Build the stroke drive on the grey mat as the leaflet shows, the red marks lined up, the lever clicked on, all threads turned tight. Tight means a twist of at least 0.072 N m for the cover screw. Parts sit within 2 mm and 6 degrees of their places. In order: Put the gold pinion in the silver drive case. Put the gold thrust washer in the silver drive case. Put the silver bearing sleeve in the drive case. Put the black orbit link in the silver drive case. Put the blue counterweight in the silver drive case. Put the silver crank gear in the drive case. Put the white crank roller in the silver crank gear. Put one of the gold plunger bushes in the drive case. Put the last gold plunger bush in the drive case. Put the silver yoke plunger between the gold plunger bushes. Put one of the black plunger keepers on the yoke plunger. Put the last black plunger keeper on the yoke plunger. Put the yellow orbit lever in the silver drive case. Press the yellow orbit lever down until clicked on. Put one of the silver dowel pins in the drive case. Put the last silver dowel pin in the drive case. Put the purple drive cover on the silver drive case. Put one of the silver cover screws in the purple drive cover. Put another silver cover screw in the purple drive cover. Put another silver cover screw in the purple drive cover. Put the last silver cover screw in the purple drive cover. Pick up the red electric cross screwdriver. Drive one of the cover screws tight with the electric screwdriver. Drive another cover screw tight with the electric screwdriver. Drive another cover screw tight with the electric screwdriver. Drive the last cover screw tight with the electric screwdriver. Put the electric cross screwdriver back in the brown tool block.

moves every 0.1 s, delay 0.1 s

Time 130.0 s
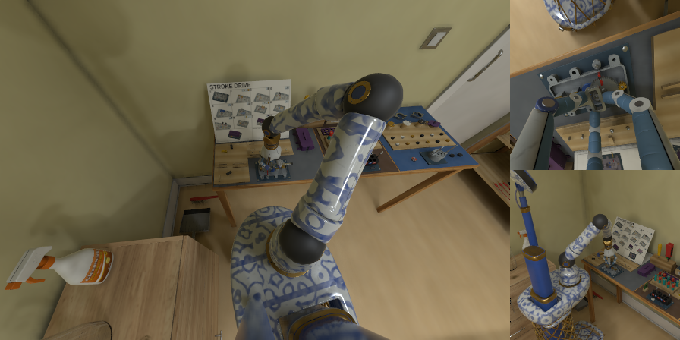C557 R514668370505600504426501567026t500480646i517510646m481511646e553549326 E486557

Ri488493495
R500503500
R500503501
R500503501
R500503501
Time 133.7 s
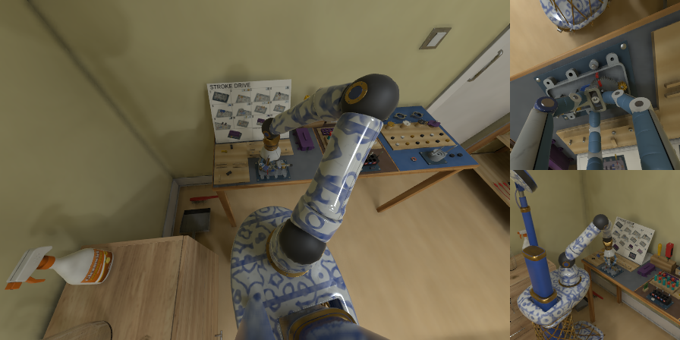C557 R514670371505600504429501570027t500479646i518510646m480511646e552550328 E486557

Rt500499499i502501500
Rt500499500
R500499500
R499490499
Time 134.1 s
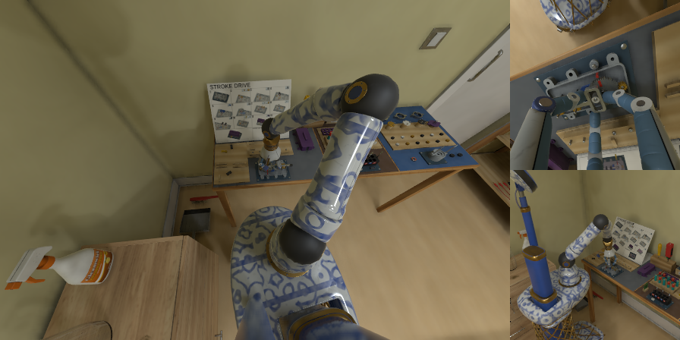C557 R514670371505600504429501570030t500477646i519511646m479512646e552550328 E486557

R495481499t500499501i501501501m501499501
R481483498500504500500m503498501
R465490497500510501500
R452498496499516502500t500504499i496497499m503498499e476503513
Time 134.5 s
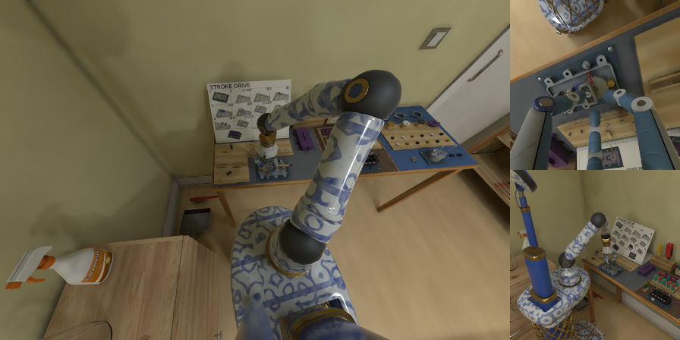C557 R508664370505600504432500574031t500476647i520512647m481511647e550547325 E486557

R445503496499521503500t500509497i490494496m508495496e471508518
R441506495499524504500t500502500i499499500m501499500e466509519
R442507494499524504500t500503499i496498498m505497498e465509517
R449506495499520503500t500499502i502501502m497502502
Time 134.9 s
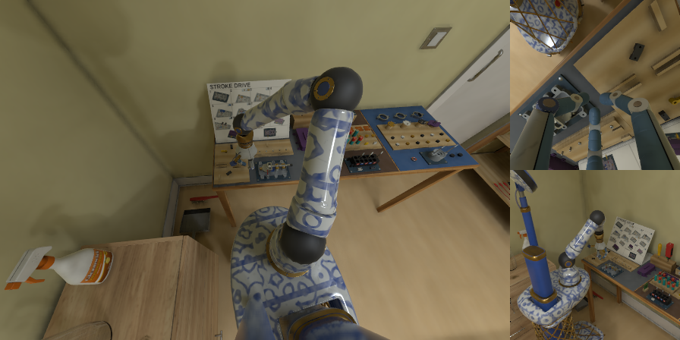C557 R483665368502600501459500591020t500481646i515509645m485508645e537549332 E486557

R458506496499514502500t500502499i497498499m502499499
R471509497499509502500t500499501i502501502m497502502
R482512498500505501500m498501501
R492508500500502501500t500499501
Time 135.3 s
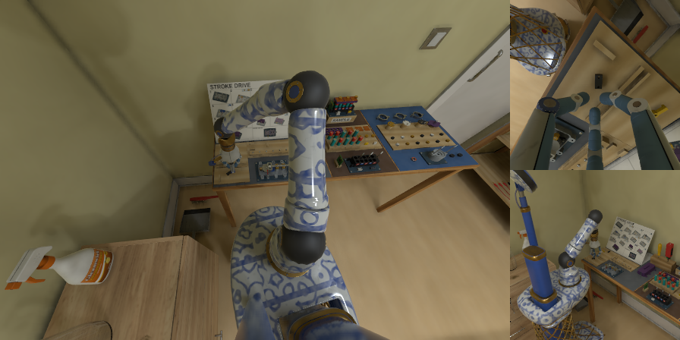C557 R468668366500600499477501597019t500482646i515508646m486508646e524553337 E486557

Ri501501500m499501500
R501499500
hold
hold
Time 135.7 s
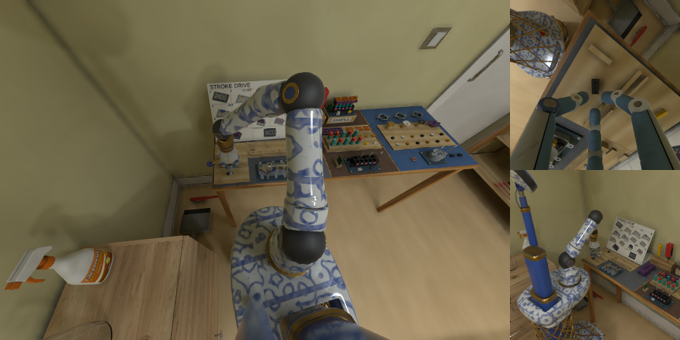C557 R466670366499600499479501598023t500481647i517510647m483510646e522555339 E486557

hold
R500506500501500500500
R500511500
R500512500
R500510500
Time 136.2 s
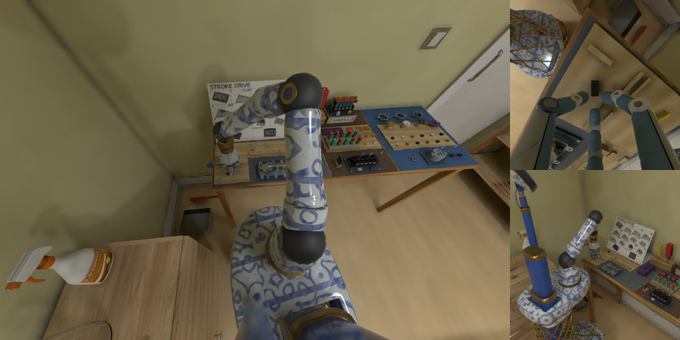C557 R466673366499600500479500598023t500481647i517510646m483510646e521556339 E486557

R500507500
Rt500503500i498499500m502499500
Rt500505500i496497500m504498500
Rt500505500
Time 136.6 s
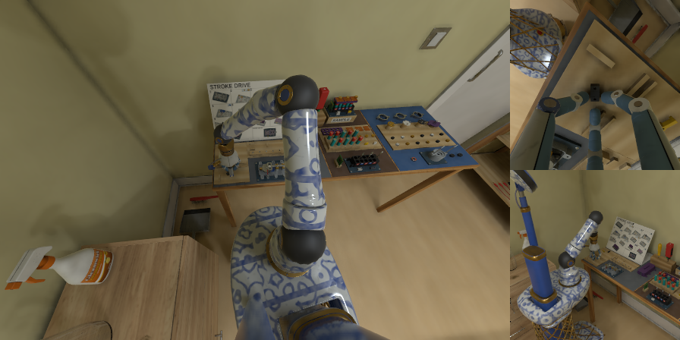C557 R466676366499600500479500598022t500481647i516510646m484510646e520557340 E486557

R500500500t500505500i496497500m504498500
Rt500501500i499500500m504497500
Rm504497500
Ri500500499m504497500
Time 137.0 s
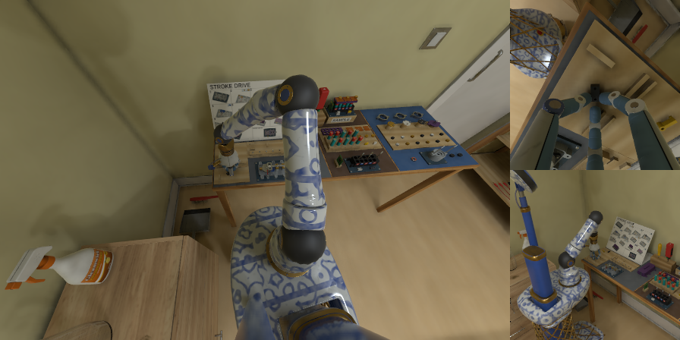C557 R466676366499600500479500598014t500485647i514508647m488507647e520557340 E486557

Rm504498500
Rm505498500
Ri500499500m505498500
Rt500502499i498498499m502499499
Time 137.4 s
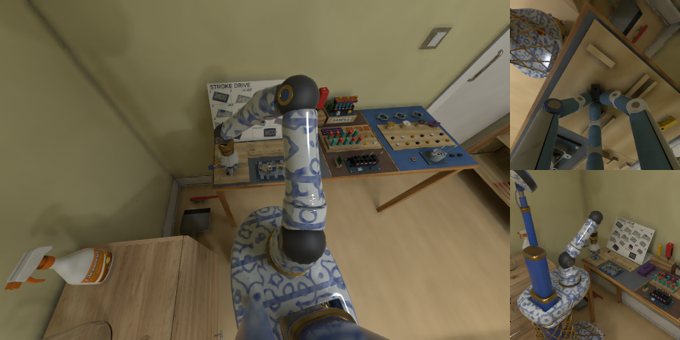C557 R466676366499600500479500598011t500485647i514509647m492504647e520557340 E486557

Rt500506498i494496497m504498497
Rt500505498m503498497
R501495500t500505498
R503489500
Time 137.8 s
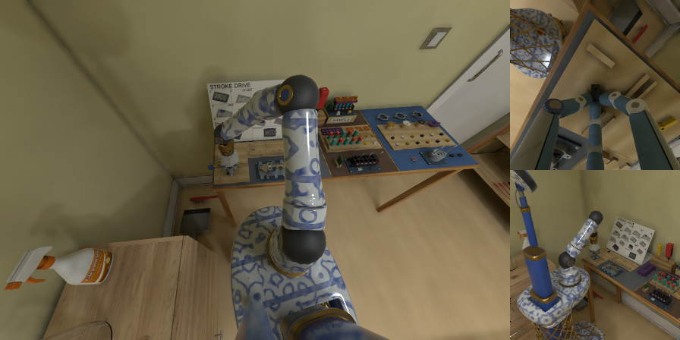C557 R466676366499600500479500598007t500487646i513508646m496503645e520557340 E486557

R511485501500497500500t500503499i497496499m501499500e514492494
R521482503500491499500e522491492
R535482505500484500500m501499499e532489489
R547484506500478500500i496496498e540490487
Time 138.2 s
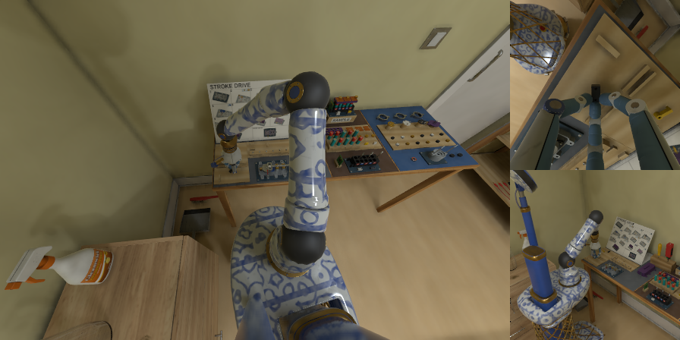C557 R471669367500600500473500596007t500487647i513509647m496503646e526553337 E486557

R555485508500471500500t500504498m502499498e546493485
R559487508499466499500i495496497e548497484
R561491508499465499500t500505498e548501483
R560495508499467500500e545504483
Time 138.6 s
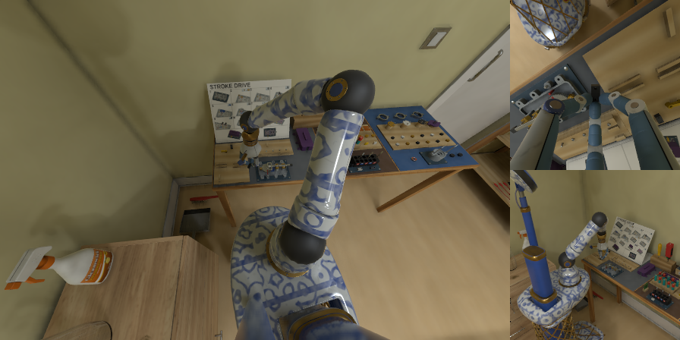C557 R494663370499600500436499577006t500487647i513508647m496503645e546550331 E486557

R553497507499474500500e537506485
R543500506500481499500e529507488
R530506504500488499500
R518509502500493499500
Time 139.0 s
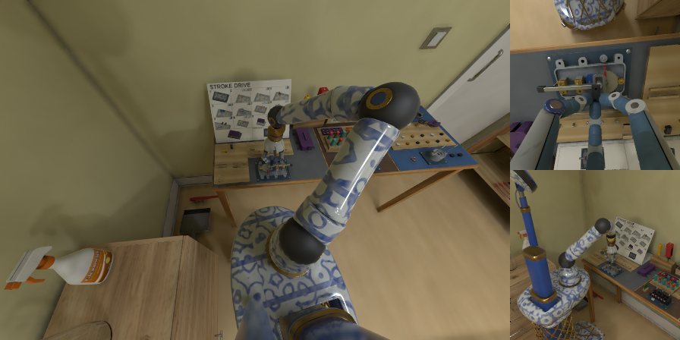C557 R515661373499600499412499548006t500487647i512509646m496503645e563552324 E486557

R508506501t500503499m501500500
R502502500i497496498
hold
hold
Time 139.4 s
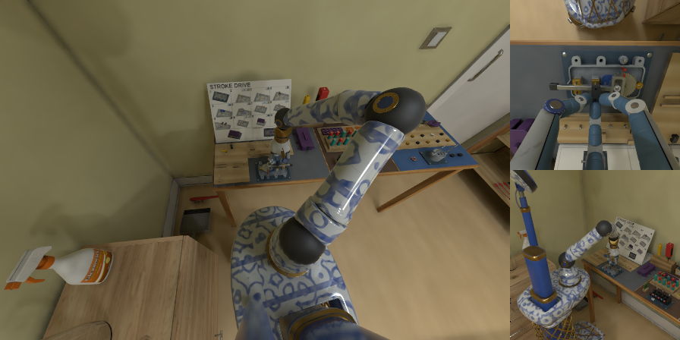C557 R522664374500600500408500539007t500487647i512509646m496503645e566554323 E486557

R500501500498500499500
R500502500497499499500
R500503500498499499500
R500503500
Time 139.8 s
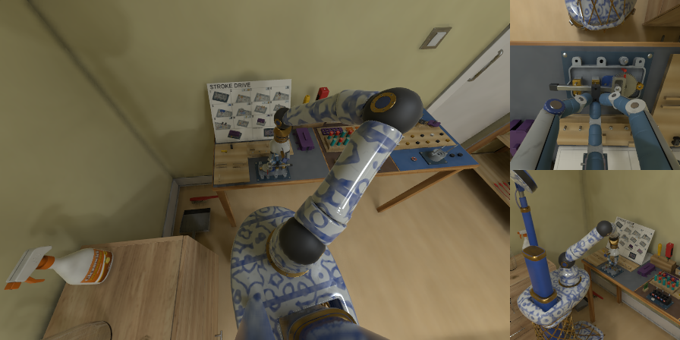C557 R522664374501600498408501539007t500487647i513509646m496503645e565555325 E486557

hold
R500502500
R500503500
R500503500
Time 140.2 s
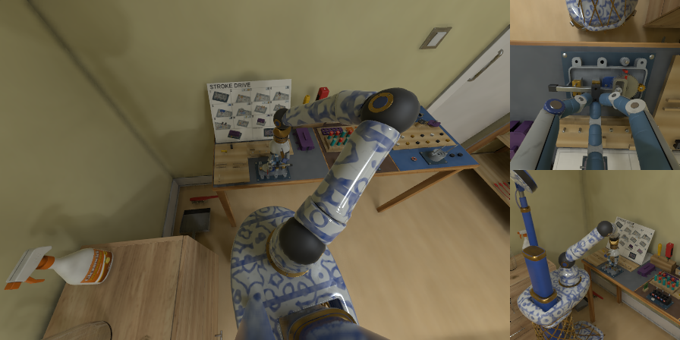C557 R522665374501600497408502539007t500487647i513509646m496503645e565556326 E486557

hold
hold
R500500500
hold
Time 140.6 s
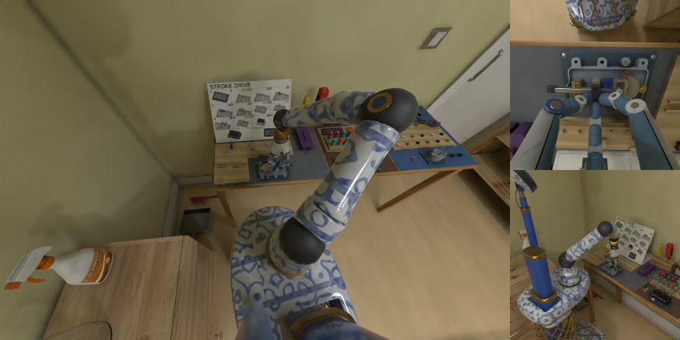C557 R522666374501600497408502539007t500487647i513509646m496503645e565556326 E486557

hold
Rt500501500i499499500m501500500
Rt500499500i501500500m499500500
Rt500498500i501501500m499501500
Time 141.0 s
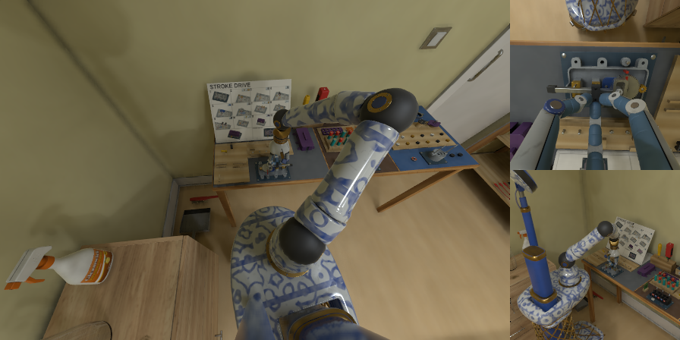C557 R522666374501600497408502539007t500487647i513509646m496503645e565556326 E486557

Rt500498500i502501500m498501500
Rt500497500i503501500m497502500
Rt500494500i506502500m493504500
Ri506502500m491505501
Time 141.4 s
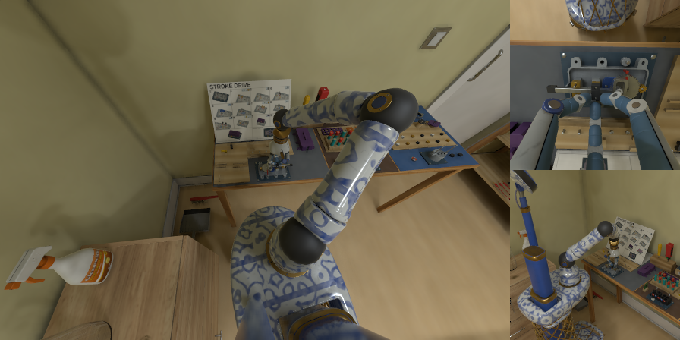C557 R522666374501600497408502539010t500485647i514510647m494504645e565556326 E486557

Ri506502500m491504501
Rt500499500i502501500m494503501
R499498500t500501500
R496489502500501500500i499499500
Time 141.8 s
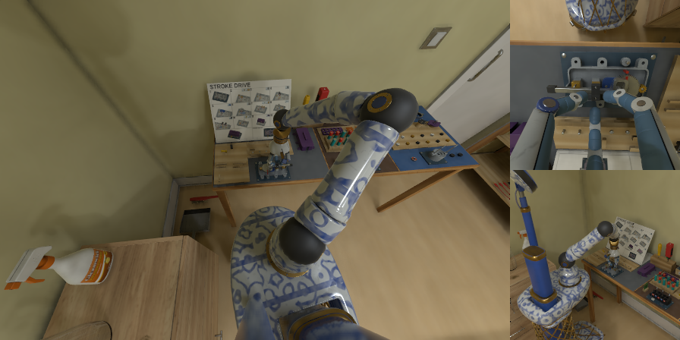C557 R522666374501600497408502539024t500480647i520512646m486508646e565556326 E486557

R491481505500503500500t500503499m501499499
R479483512500509500500t500505498i495497498m505497498
R465490520500515500500t500500499i497498501m499500501
R453496527501521500500t500499500i498499500m498501501e469509528
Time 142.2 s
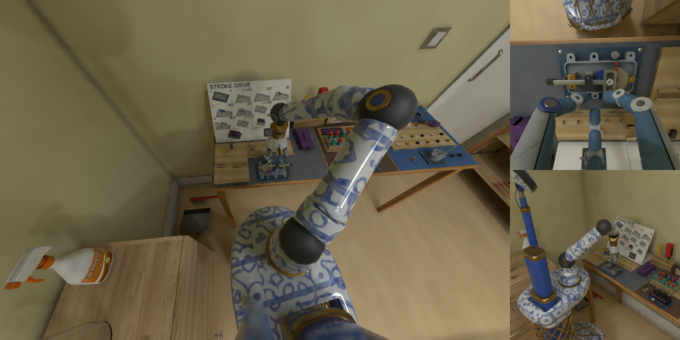C557 R519661376501600497409502542023t500481647i519511646m484509646e561554327 E486557

R446501530501526500500i500500501e463514531
R444503532501530500500t500499501e457516530
R444503533502531500500e454517527
R444503532502531500500e453520523
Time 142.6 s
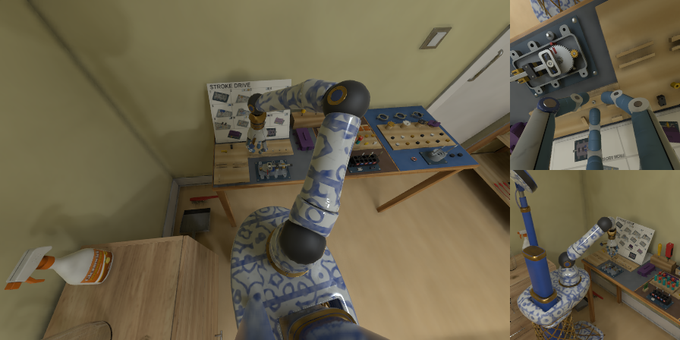C557 R495660389500600497434503575022t500481646i517510646m483509647e545560339 E486557

R446504531502529500500e453523520
R452506527502523500500e458524516
R460509522502517501500
R475514515502511501500
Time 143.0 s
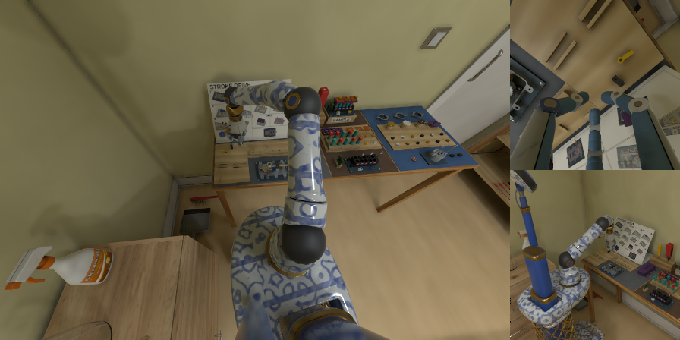C557 R472662402500600498470502595022t500481647i517510647m483509647e525570349 E486557

R487517508502506500500
R496511503
R499504501
hold
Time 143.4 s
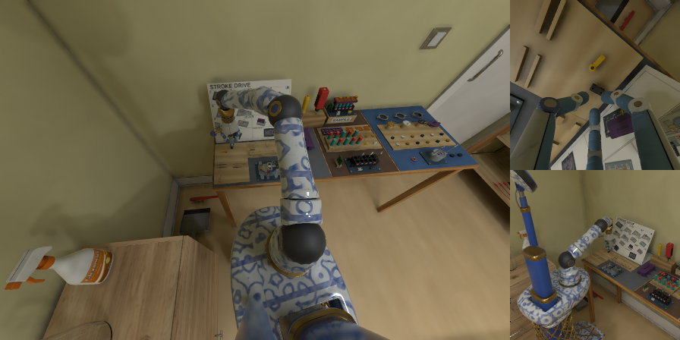C557 R464668406500600499481501598022t500481647i517510647m483509647e517577352 E486557

hold
R500505495
R499509490
R498510490500501500500
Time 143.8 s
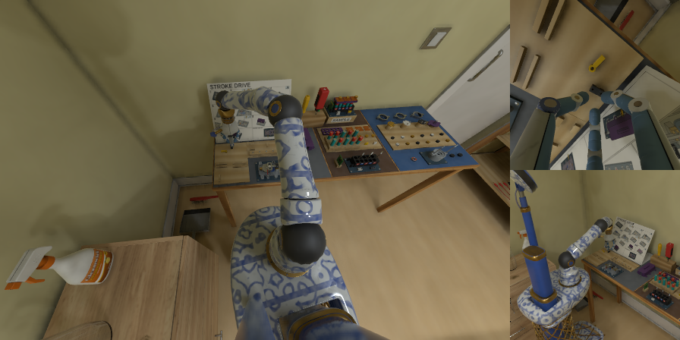C557 R464669405500600500480500598022t500481647i517510647m483509647e517576352 E486557

R498510492
R499510496
R500510499
R500507500
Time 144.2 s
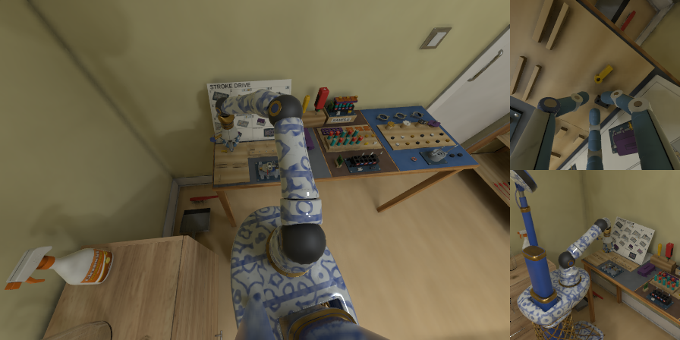C557 R463674402500600500481500598022t500481647i517510647m483509647e517576352 E486557

R500503500t500503500i498499500m503499500
Rt500505500i496498500m504498500
Rt500505500m504498500
Rt500505500i496497500m504497500
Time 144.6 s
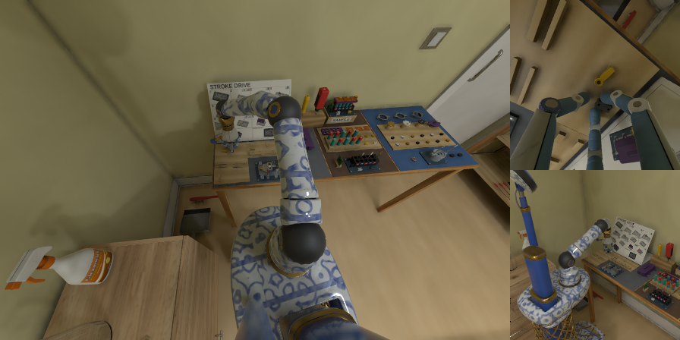C557 R463676402500600499481500598019t500483647i515509647m485509647e517577352 E486557

Rt500505500i495497500m505497500
Rt500505500i499500500m501500500
Rt500505500i500501499m500501499
Rt500505500
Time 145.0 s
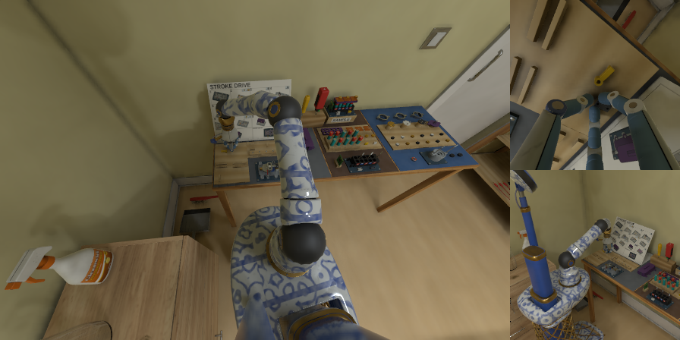C557 R463675402500600500481500598011t500489647i513507648m487507648e517577352 E486557

Ri498499499m502499499
Rt500502498i493497498m507497498
Rt500502498i492496497m508496497
hold
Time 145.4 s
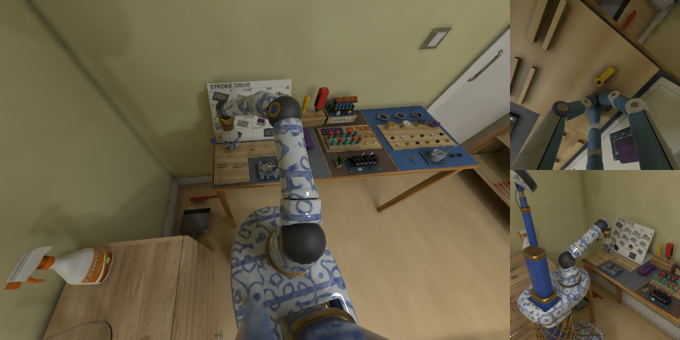C557 R463676402500600499481500598009t500494647i514507647m487507647e517577352 E486557

hold
R501495499
R503488498
R509482495
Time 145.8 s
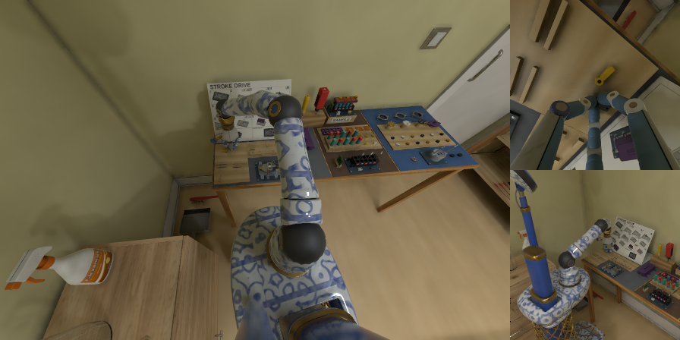C557 R463674402500600500481500598007t500494646i513506647m488506647e517577352 E486557

R518480491
R533484483500501501500e531474487
R546490476e539471483
R554493471499502500500e540470478
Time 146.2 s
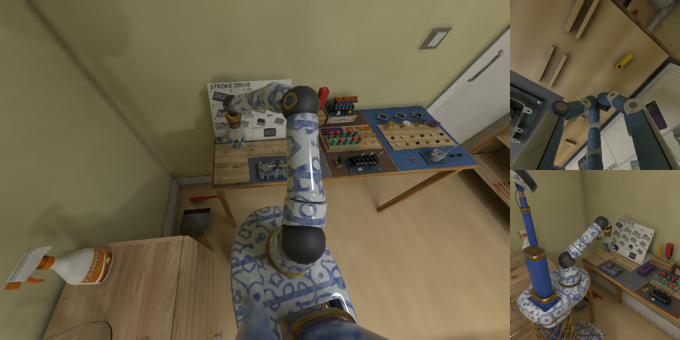C557 R474667396499600500482499598007t500494646i513506647m488506647e526567347 E486557

R557494469e539471473
R560494468499502499500e537472469
R561494467499503499500t500501499e535474466
R559494468499503500500
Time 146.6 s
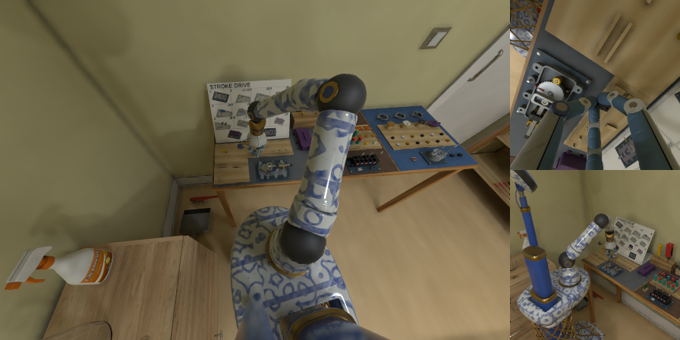C557 R500664383499600501485499599007t500494646i513506647m488506647e542554336 E486557

R557494470499502500500
R550495473
R543497477499501500500
R531503484
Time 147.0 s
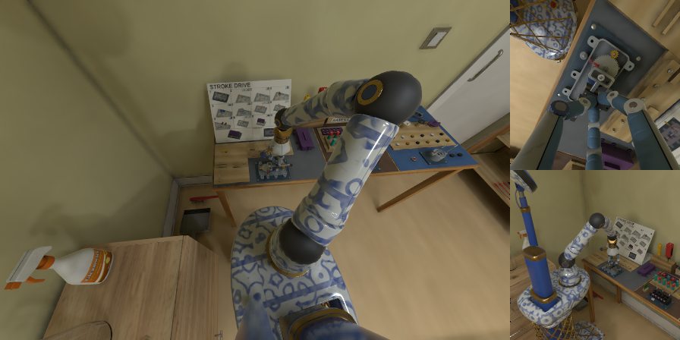C557 R523662371499600501488499599007t500494645i513506647m488505647e554545320 E486557

R519508490499501499500
R508506496
hold
R500500500
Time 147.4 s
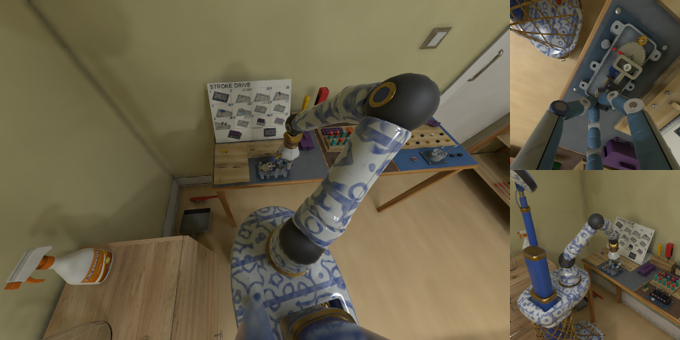C557 R530664367499600500489500599007t500494645i513506647m488505647e558543316 E486557

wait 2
R500500501503500501500
R501501502505501501500t500501500
R501501501
R500502501501500500500
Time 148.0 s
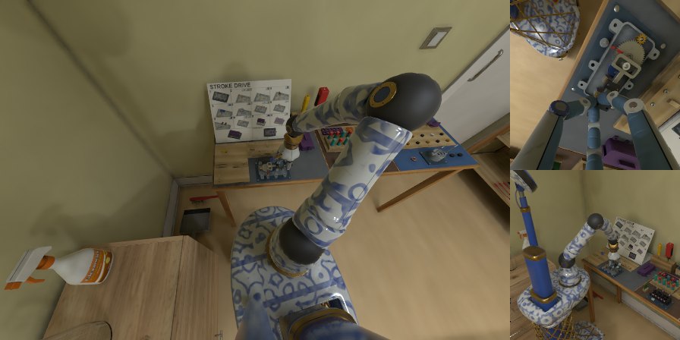C557 R531664367498600503489496599007t500494645i513506647m488505647e557543315 E486557

hold
R500502500
R500504500e504503502
R500504500
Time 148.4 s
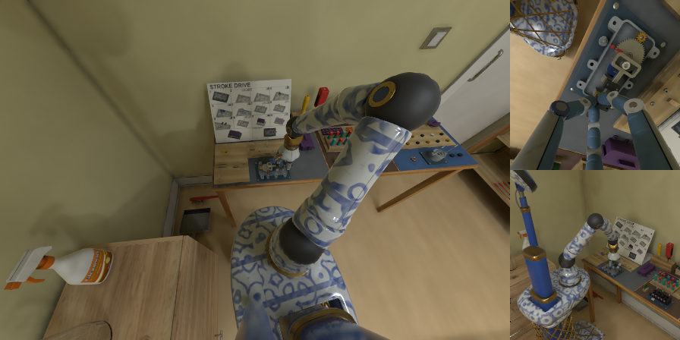C557 R531665368498600504489495599007t500494646i513506647m488505647e557543315 E486557

R500502500
hold
hold
hold
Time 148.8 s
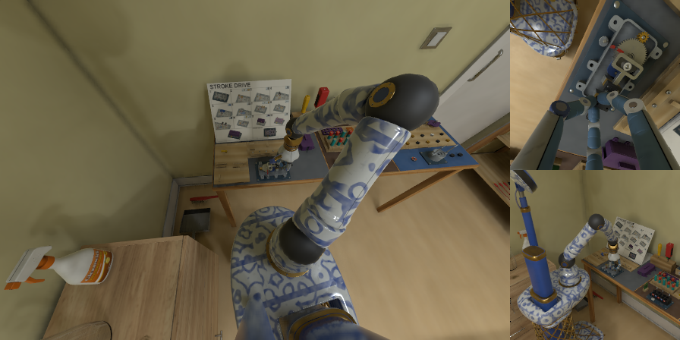C557 R531666368498600504489496599007t500494646i513506647m488505647e558544316 E486557

Ri496499499m504499499
Rt500501500i499500500m501500500
Rt500499500i501500500m499500500
Rt500498500i501501500m498501500
Rt500497500i502501500
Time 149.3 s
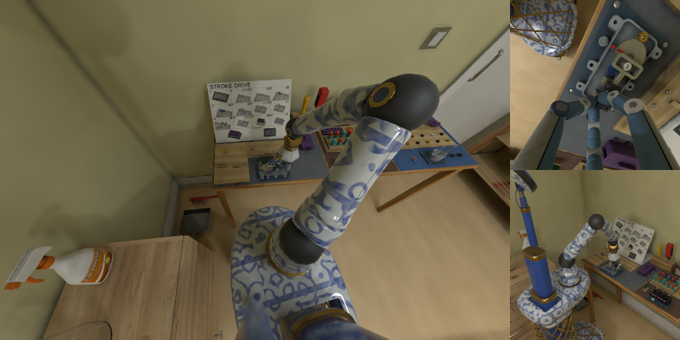C557 R531666368498600504489496599008t500493646i514506647m487506647e558544316 E486557

Rt500496500i503502500m498502500
Rt500490500i505504499m495504499
Ri503503500m497503500
Rt500493501i501502500m499502500
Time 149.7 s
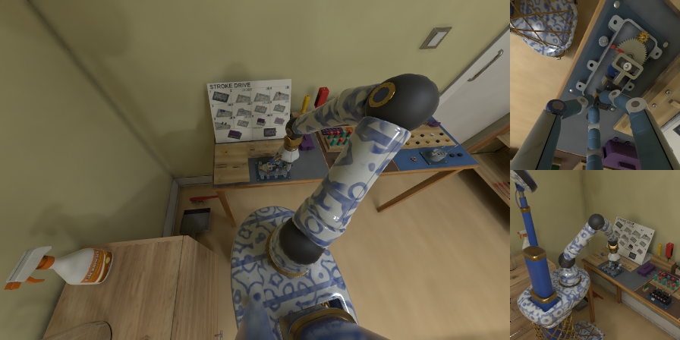C557 R531666368498600504489496599016t500488646i516508647m484507647e558544316 E486557

Ri499500500
R498494500500501500500t500501500i498500499m502500499
R494483502500503500500t500505498i494497497m506497497
R483480507500509501500t500501500i498499500m502499500
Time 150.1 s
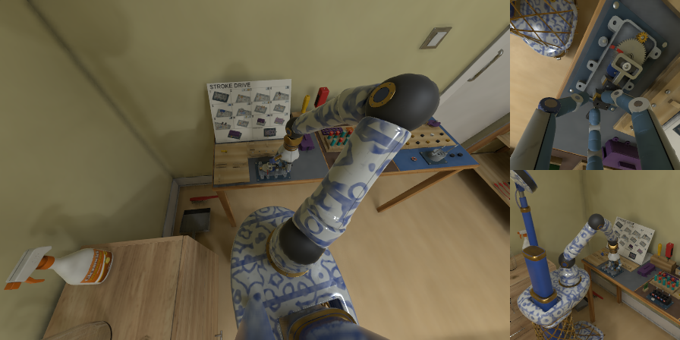C557 R530666368498600504490496599023t500482647i517509647m483509647e558543315 E486557

R466486513500517501500t500502499i498499499m502499499
R452494519499526501500t500502499i497498499m503498499
R444500522499534501500t500499501i500500501m499500501e468508529
R441502522499539502500t500498501
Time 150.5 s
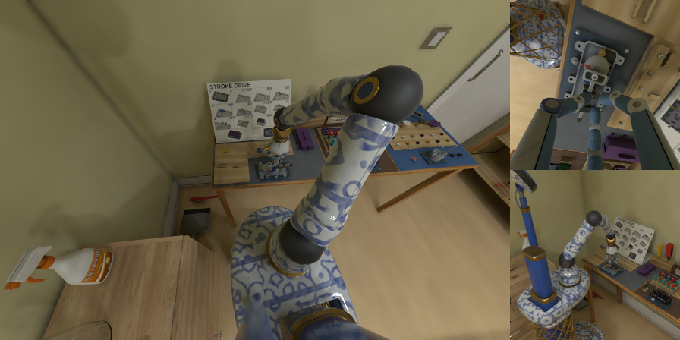C557 R517659373499600504516496599015t500485645i514508645m487508645e549541319 E486557

R442502522499542502500
R443502521499542501500
R443502521499543501500
R443502522500542501500
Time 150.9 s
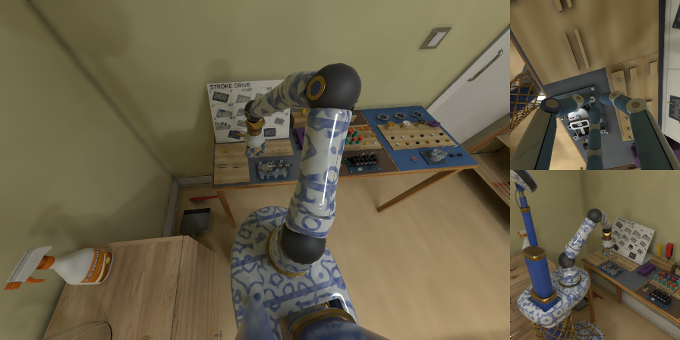C557 R491660382499600502570499571018t500483646i514508647m485508647e531547331 E486557

R441502523500541501500e458522518
R444504521500536501500
R450507519500529500500
R463511514500520500500
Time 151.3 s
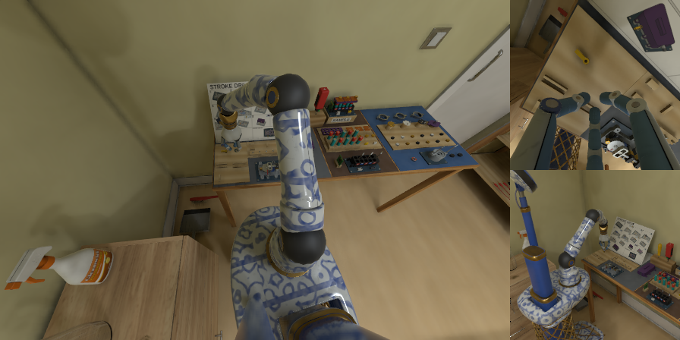C557 R465662392499600500598501519018t500483647i514508647m485508647e512557339 E486557

R479517509501512501500
R492515505501506501500
hold
R500501500
